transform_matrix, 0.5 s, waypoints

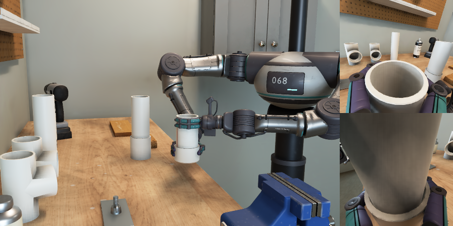R 392 -187 86, 92 35 -17, 36 -93 0, 56, tips 0 -34 95, 8 33 96, -8 34 96. L 388 -212 169, 35 -94 -1, -94 -35 0, 42, tips 0 29 94, 8 -24 95, -8 -24 95. Camera 1221 254 362, -85 -50 -18, -51 86 0
right matrix: 0.162 0.355 0.921 0.392 0.058 -0.935 0.350 -0.187 0.985 -0.004 -0.172 0.086; gripper: 0.056; thumb: 0.000 -0.034 0.095; index: 0.008 0.033 0.096; middle: -0.008 0.034 0.096
left matrix: 0.001 -0.935 0.354 0.388 -0.006 -0.354 -0.935 -0.212 1.000 -0.001 -0.006 0.169; gripper: 0.042; thumb: 0.000 0.029 0.094; index: 0.008 -0.024 0.095; middle: -0.008 -0.024 0.095

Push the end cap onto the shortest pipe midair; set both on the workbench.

right matrix: 0.163 0.367 0.916 0.392 0.060 -0.930 0.362 -0.187 0.985 -0.004 -0.174 0.081; gripper: 0.042; thumb: 0.000 0.006 0.081; index: 0.008 -0.004 0.086; middle: -0.008 -0.004 0.087
left matrix: 0.001 -0.935 0.354 0.384 -0.005 -0.354 -0.935 -0.202 1.000 -0.001 -0.005 0.170; gripper: 0.081; thumb: 0.000 0.048 0.096; index: 0.008 -0.047 0.097; middle: -0.008 -0.047 0.097
